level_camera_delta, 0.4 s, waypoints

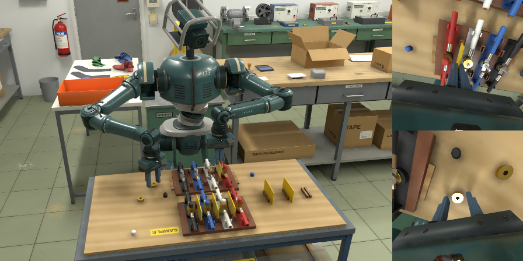R -177 867 1301, 0 100 1, -65 1 -76, 40. L 92 796 1349, -1 100 0, -99 -1 -16, 3. Base. Camera 903, 0 44 90, 100 0 0

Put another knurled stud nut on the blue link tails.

R500504500500499500477 L500526500499500499497 B500500500
